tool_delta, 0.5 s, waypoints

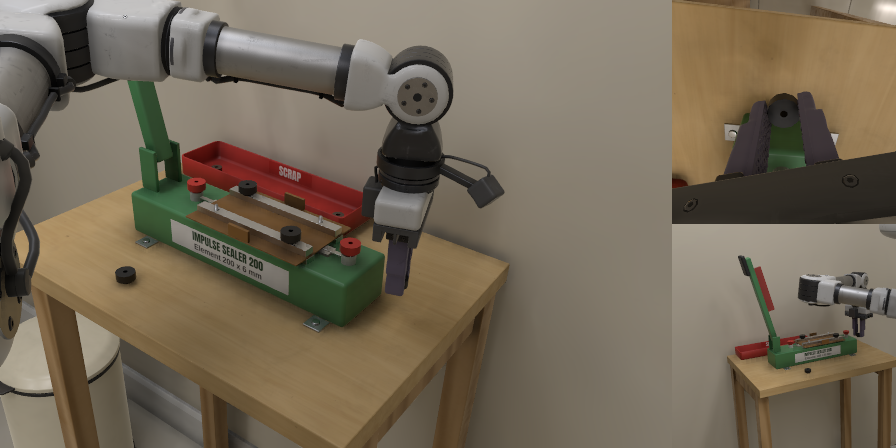R 91 421 628, 0 100 0, -27 0 -96, 23. Base. Camera 487, 2 49 87, 100 -5 0

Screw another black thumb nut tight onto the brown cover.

R482489448500500458477 B500500500
